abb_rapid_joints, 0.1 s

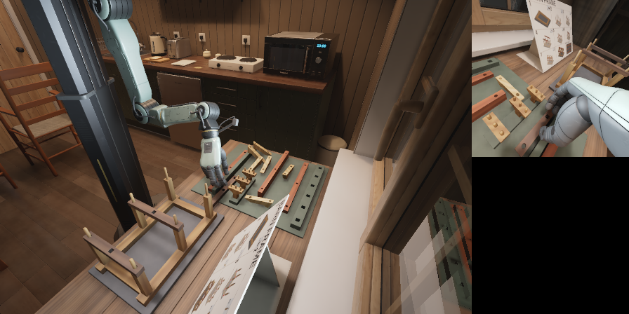R joints 28 0 106 -25 -86 78, 473 -284 25, 29 6 -96, -22 -97 -13, 39, tips 19 27 149, 30 85 150, 8 86 150, -14 48 80. Torso joints 715. Base. Camera 533 -960 594, -1 82 -57, 100 1 -2
MoveAbsJ [27.5,0.5,106.3,-25.3,-85.9,78.5], vmax, fine, tool0;
g_MoveTo 39.0;
Set_thumb [19.3,27.2,148.6];
Set_index [30.4,84.6,150.3];
Set_middle [7.8,85.9,150.0];
Set_ring [-13.5,47.9,79.6];
Set_torso [715.3];
Set_base [0.0,0.0,0.0];

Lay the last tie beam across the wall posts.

MoveAbsJ [30.7,-2.1,110.3,-21.5,-83.3,67.1], vmax, fine, tool0;
g_MoveTo 38.8;
Set_thumb [18.9,26.8,148.6];
Set_index [30.4,84.7,150.3];
Set_middle [7.8,85.7,150.0];
Set_ring [-13.5,47.9,79.7];
